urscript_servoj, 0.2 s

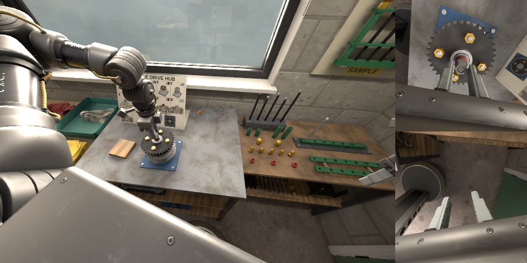R joints 135 51 -125 123 -77 23 124, 430 -360 251, 0 0 -100, 54 -84 0, 39. L joints 122 53 -122 133 -73 10 -82, 395 342 166, 0 0 -100, 93 36 0, 25. Torso joints 761. Base. Head 22 49. Camera 122 30 604, 61 25 -75, 38 -92 0
servoj([2.3524, 0.8817, -2.1774, 2.1513, -1.3402, 0.4055, 2.1649]) # right
rq_move(165) # right
servoj([2.1272, 0.9190, -2.1377, 2.3270, -1.2676, 0.1665, -1.4347]) # left
rq_move(197) # left
set_torso([0.761])
set_base([0.000, 0.000, 0.0000])
set_head([0.3906, 0.8516])

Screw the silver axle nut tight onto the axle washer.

servoj([2.3496, 0.8822, -2.1780, 2.1525, -1.3383, 0.4020, 2.1660]) # right
servoj([2.1279, 0.9183, -2.1464, 2.3286, -1.2608, 0.1595, -0.8850]) # left
set_torso([0.762])
set_base([0.000, 0.000, 0.0001])
